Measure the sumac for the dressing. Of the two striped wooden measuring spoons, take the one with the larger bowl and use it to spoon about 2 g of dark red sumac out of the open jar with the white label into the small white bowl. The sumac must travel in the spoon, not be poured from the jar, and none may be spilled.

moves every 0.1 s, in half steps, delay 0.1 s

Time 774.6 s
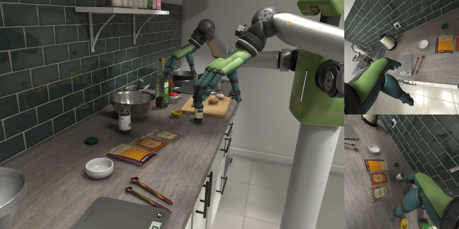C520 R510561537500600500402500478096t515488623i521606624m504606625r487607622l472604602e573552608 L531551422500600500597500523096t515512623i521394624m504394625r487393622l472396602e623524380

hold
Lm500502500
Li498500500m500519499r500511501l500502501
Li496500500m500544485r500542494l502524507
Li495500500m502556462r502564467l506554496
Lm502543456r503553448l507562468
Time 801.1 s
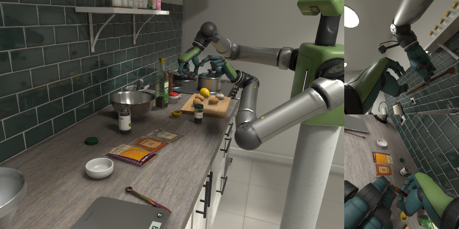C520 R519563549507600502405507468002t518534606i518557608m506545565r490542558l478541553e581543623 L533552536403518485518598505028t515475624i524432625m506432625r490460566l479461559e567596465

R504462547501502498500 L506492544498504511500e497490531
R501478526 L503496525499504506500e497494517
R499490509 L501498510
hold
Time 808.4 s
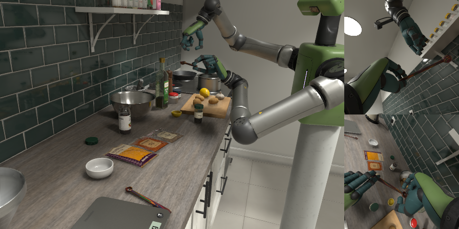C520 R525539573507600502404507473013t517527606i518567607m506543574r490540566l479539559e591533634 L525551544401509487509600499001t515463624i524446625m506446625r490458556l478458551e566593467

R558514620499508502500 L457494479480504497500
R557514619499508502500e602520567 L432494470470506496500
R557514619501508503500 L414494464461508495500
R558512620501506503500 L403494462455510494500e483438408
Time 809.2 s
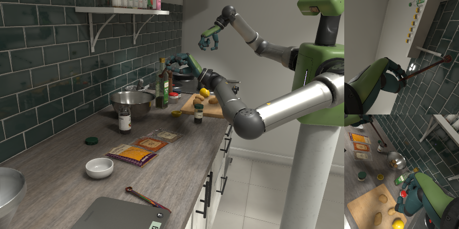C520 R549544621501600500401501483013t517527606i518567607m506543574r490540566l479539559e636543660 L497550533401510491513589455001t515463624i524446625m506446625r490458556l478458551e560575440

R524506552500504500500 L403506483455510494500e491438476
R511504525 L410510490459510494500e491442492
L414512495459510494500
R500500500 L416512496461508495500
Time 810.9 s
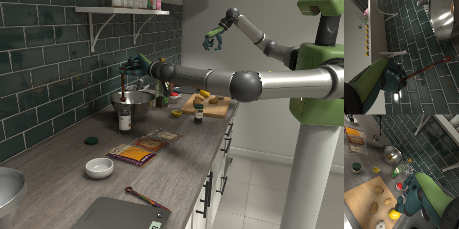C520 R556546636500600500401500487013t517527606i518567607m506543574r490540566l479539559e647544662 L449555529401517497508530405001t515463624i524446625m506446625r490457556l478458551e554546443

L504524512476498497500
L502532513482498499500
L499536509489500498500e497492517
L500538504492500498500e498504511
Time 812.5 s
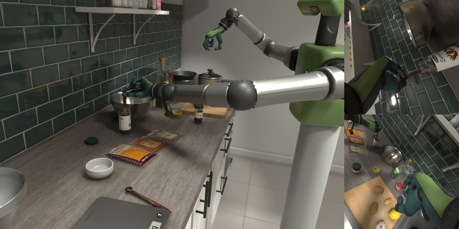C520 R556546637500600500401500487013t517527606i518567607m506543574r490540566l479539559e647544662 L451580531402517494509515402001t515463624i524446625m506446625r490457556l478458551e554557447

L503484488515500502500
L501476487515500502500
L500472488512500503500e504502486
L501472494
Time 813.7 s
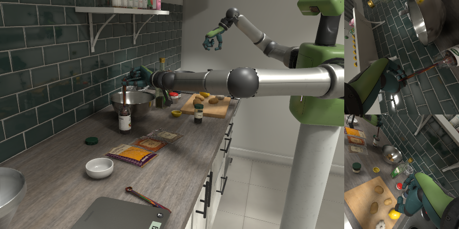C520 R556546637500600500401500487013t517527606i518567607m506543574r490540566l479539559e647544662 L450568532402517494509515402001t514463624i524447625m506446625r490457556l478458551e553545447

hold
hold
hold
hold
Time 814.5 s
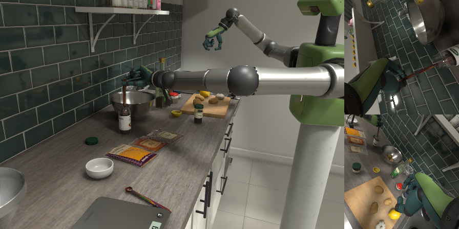C520 R556546636500600500401500487013t517527606i518567607m506543574r490540566l479539559e647544662 L450568532402517493509513401001t514463624i524447625m506446625r490457556l478458551e553544448

L497500531475500499500
L497500528476500497500
L498502522480500497500
L499498513487500499500
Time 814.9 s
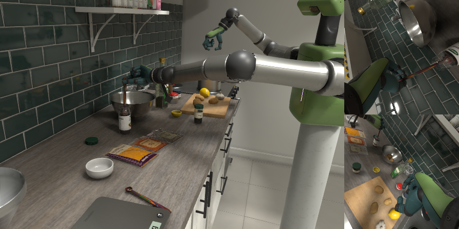C520 R556546637500600500401500487013t517527606i518567607m506543574r490540566l479539559e647544662 L450568538402517491509499400001t514463624i524447625m506446625r490457556l478458551e553534458

L499500506
hold
L501502498503500499500
L502500492509500501500
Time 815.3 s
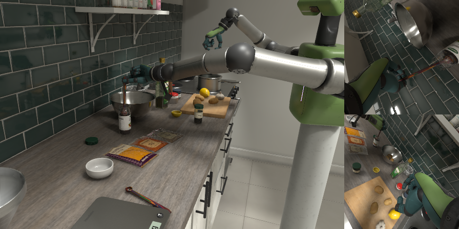C520 R556546637500600500401500487013t517527606i518567607m506543574r490540566l479539559e647544662 L450568540402517490509492401001t514463624i524447625m506446625r490457556l478458551e553530462

L501498482516500500500
L502498471525500501500
L503496464533500504500
L504500458537500504500e504584435
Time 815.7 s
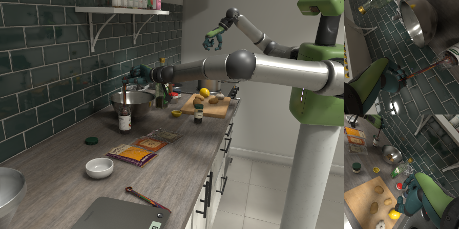C520 R556546637500600500401500487013t517527606i518567607m506543574r490540566l479539559e647544662 L450568538402518491509500400001t514463624i524447625m506446625r490457556l478458551e553537454

L504502458537500504500
L503504460536500506500
L503508460536500506500
L503512460537500504500
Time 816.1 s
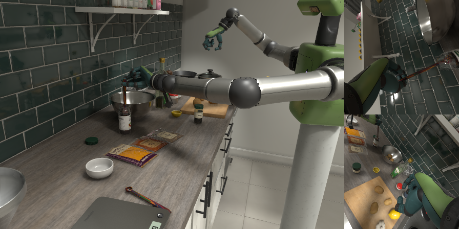C520 R556546637500600500401500487013t517527606i518567607m506543574r490540566l479539559e647544662 L451568529402518496509527404001t514463624i524447625m506446625r490457556l478458551e555555442

L503514460537500504500
L504516463536500506500e536606498
L504516463536500506500e537596508
L502514462536500503500
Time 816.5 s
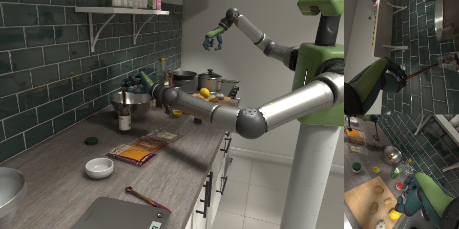C520 R556546637500600500401500487013t517527606i518567607m506543574r490540566l479539559e647544662 L452571519401515500508555417001t514463624i524447625m506446625r490457556l478458551e561577439

L502512462534500502500
L504510467533500504500
L504508467535500505500
L503504472533500504500
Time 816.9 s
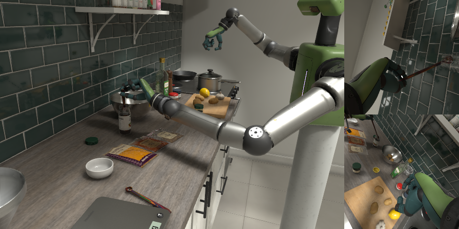C520 R556546637500600500401500487013t517527606i518567607m506543574r490540566l479539559e647544662 L452574511401512504507574433001t514463624i524447625m506446625r490457556l478458551e567589439

L503502476530500504500
L502500478528500503500
L501498482525500501500t504483494
L501496487518500501500
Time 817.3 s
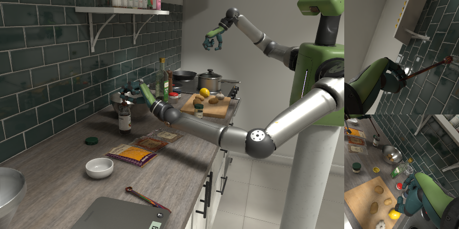C520 R556546637500600500401500487013t517527606i518567607m506543574r490540566l479539559e647544662 L453574506401508507504588452001t514463624i524447625m506446625r490457556l478458551e568591438

L500496493512500503500
hold
hold
hold
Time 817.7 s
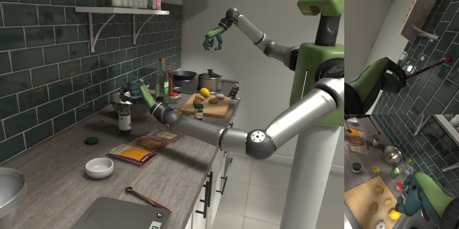C520 R556546637500600500401500487013t517527606i518567607m506543574r490540566l479539559e647544662 L453574504400506507503592461001t515463624i524447625m506446625r490457556l478458551e569592438

hold
hold
hold
L500490504492500498500
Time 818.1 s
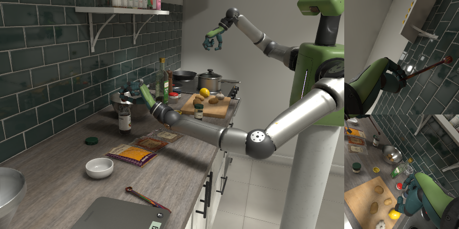C520 R556546637500600500401500487013t517527606i518567607m506543574r490540566l479539559e647544662 L453574504400506507503592461001t515463624i524447625m506446625r490457556l478458551e569592438

L500478512480498497500
L498466522466498498500
L497460531455500496500
L498458538451500496500e480460495
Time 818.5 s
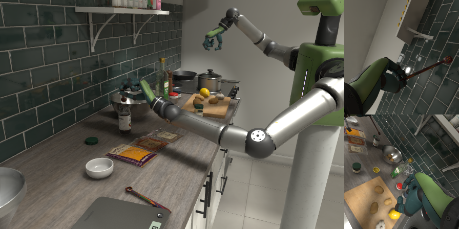C520 R556546637500600500401500487013t517527606i518567607m506543574r490540566l479539559e647544662 L453570506401509505505586449001t515463624i524447625m506446625r490457556l478458551e568590438

L500458547451502496500e468428487
L497464552449502495500
L496472553448500494500
L496480553448500494500
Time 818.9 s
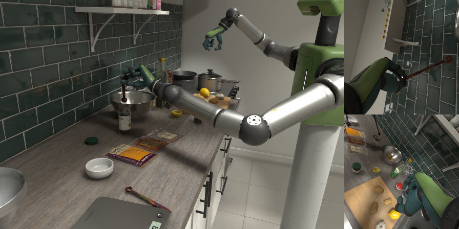C520 R556546637500600500401500487013t517527606i518567607m506543574r490540566l479539559e647544662 L452562515401513503506565424001t515463624i524447625m506446625r490457556l478458551e561575436

L494486552448500494500
L493498547454500495500
L494512541463498496500
L497526528475498494500
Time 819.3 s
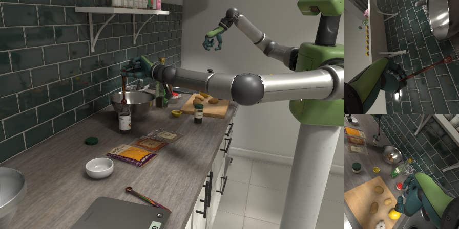C520 R556546637500600500401500487013t517527606i518567607m506543574r490540566l479539559e647544662 L451557528401516496508528404001t515463624i524447625m506446625r490457556l478458551e554547441

L500532516484500495500
L500538507492500498500
L500538500496500500500
L499538497
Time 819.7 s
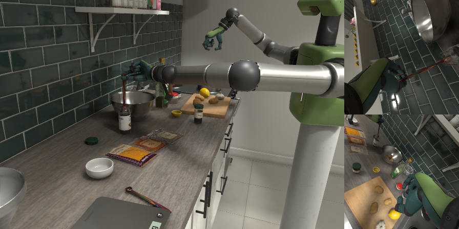C520 R556546637500600500401500487013t517527606i518567607m506543574r490540566l479539559e647544662 L450564532402517493509514401001t515463624i524447625m506446625r490457556l478458551e553541447

L499536497
L501538498
L502536501e501522503
L501536503498500499500e500522504
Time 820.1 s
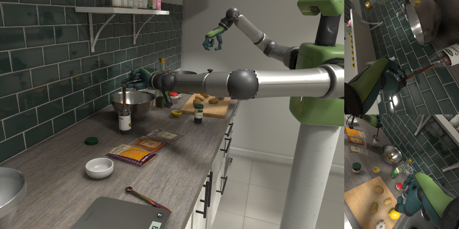C520 R556546637500600500401500487013t517527606i518567607m506543574r490540566l479539559e647544662 L450572531402517493509513401001t515463624i524447625m506446625r490457556l478458551e553548447

L501536503e501526505
L499536502e502528504
L499534502e502530504
L501526503504500500500e503532502
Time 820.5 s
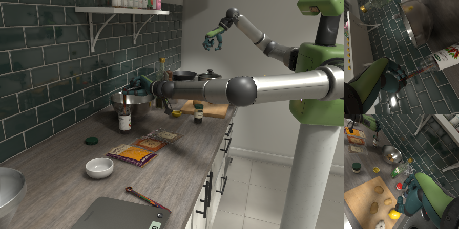C520 R556546637500600500401500487013t517527606i518567607m506543574r490540566l479539559e647544662 L450580532402518493509512401001t515463624i524447625m506446625r490457556l478458551e553553448

L501516503509500501500e504534500
L500502500512500503500e505530496
L499492497513500501500e505526491
L501482491513500501500e507522485
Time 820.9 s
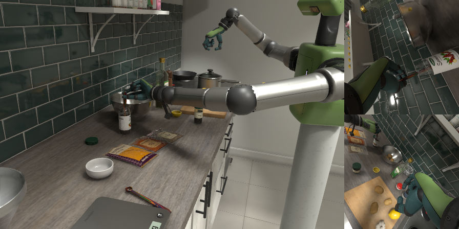C520 R556546637500600500401500487013t517527606i518567607m506543574r490540566l479539559e647544662 L450583532402517494509518402001t515463624i524447625m506446625r490457556l478458551e554560448

L500474484515500502500e507516481
L501472482515500502500
L502470485515502502500
L501472487511502502500
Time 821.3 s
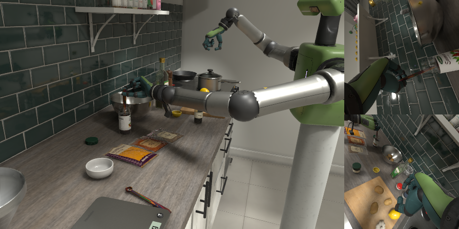C520 R556546636500600500401500487013t517527606i518567607m506543574r490540566l479539559e647544662 L451578529402517496509528404001t515463624i524447625m506446625r490457556l478458551e555563445

L501472491
L500470507493500500500
L499472521480498497500
L497476524476498497500
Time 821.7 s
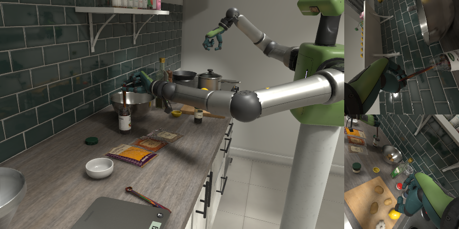C520 R556546637500600500401500487013t517527606i518567607m506543574r490540566l479539559e647544662 L451573527401516497508532406001t515463624i524447625m506446625r490457556l478458551e555561443

L497484517480500497500
L498492508489500498500
L501496503496500500500
L502500501
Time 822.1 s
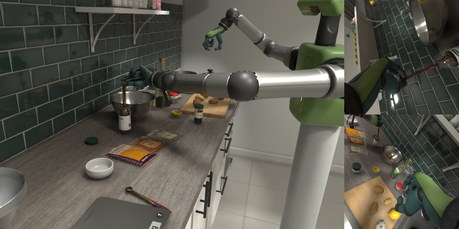C520 R556546637500600500401500487013t517527606i518567607m506543574r490540566l479539559e647544662 L450568532402517494509517402001t515463624i524447625m506446625r490457556l478458551e553548447

hold
hold
hold
hold
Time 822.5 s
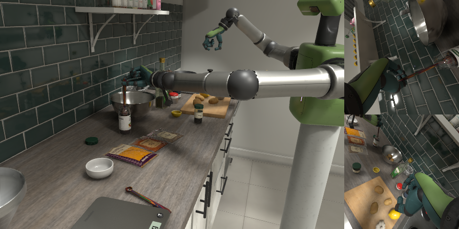C520 R556546637500600500401500487013t517527606i518567607m506543574r490540566l479539559e647544662 L450568532402517494509517402001t515463624i524447625m506446625r490457556l478458551e553547447

hold
hold
hold
hold
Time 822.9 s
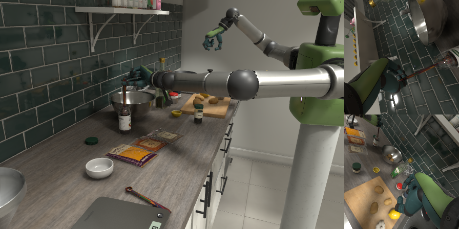C520 R556546637500600500401500487013t517527606i518567607m506543574r490540566l479539559e647544662 L450568532402517494509517402001t515463624i524447625m506446625r490457556l478458551e553547447

hold
hold
hold
hold
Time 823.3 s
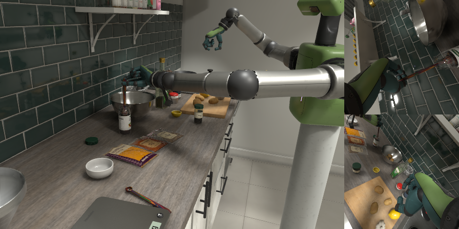C520 R556546637500600500401500487013t517527606i518567607m506543574r490540566l479539559e647544662 L450568532402517494509517402001t515463624i524447625m506446625r490457556l478458551e553547447

hold
hold
hold
hold
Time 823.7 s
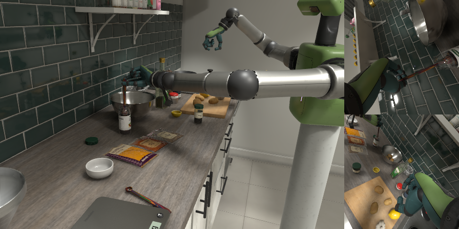C520 R556546637500600500401500487013t517527606i518567607m506543574r490540566l479539559e647544662 L450568532402517494509517402001t515463624i524447625m506446625r490457556l478458551e553547447

hold
hold
hold
hold
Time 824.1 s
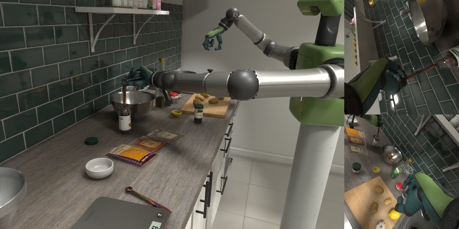C520 R556546637500600500401500487013t517527606i518567607m506543574r490540566l479539559e647544662 L450568532402517494509517402001t515463624i524447625m506446625r490457556l478458551e553547447

hold
hold
hold
hold
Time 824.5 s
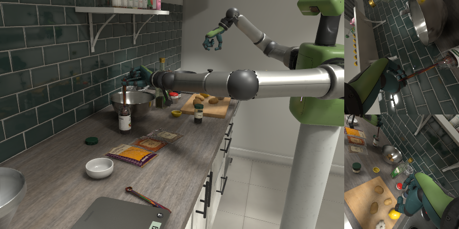C520 R556546637500600500401500487013t517527606i518567607m506543574r490540566l479539559e647544662 L450568532402517494509517402001t515463624i524447625m506446625r490457556l478458551e553547447

hold
hold
hold
L499500506494500499500
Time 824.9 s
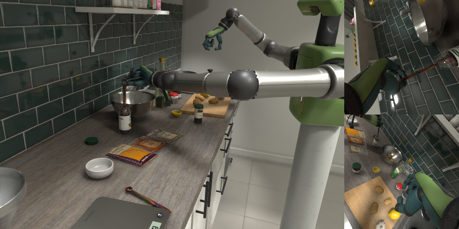C520 R556546637500600500401500487013t517527606i518567607m506543574r490540566l479539559e647544662 L450568532402517494509517402001t515463624i524447625m506446625r490457556l478458551e553547447

L498500515488500497500
L498500527480500497500t502483494m500507497
L497500531475500499500
L497500524478500498500
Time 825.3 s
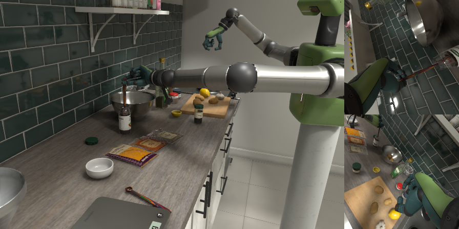C520 R556546637500600500401500487013t517527606i518567607m506543574r490540566l479539559e647544662 L450568535402518493509508401001t515463624i524447625m506446625r490457556l478458551e553541451

L498500515483500497500
L500500507491500499500
hold
L499500497503500499500
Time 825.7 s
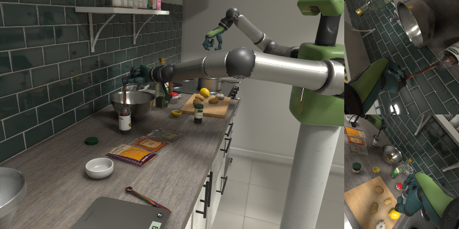C520 R556546637500600500401500487013t517527606i518567607m506543574r490540566l479539559e647544662 L450568539402518491509496400001t514463624i524447625m506446625r490457556l478458551e553533459

L500500496505500499500
L502498485513500501500
L502498473524500503500
L504500463533500504500
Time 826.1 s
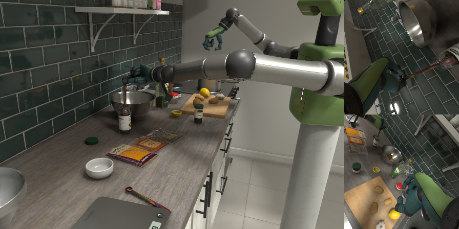C520 R556546637500600500401500487013t517527606i518567607m506543574r490540566l479539559e647544662 L450568538402518491509498400001t514463624i524447625m506446625r490457556l478458551e553536456

L504500458537500504500e509586440
L503502457539500505500
L503506457539500505500
L504510458537500504500
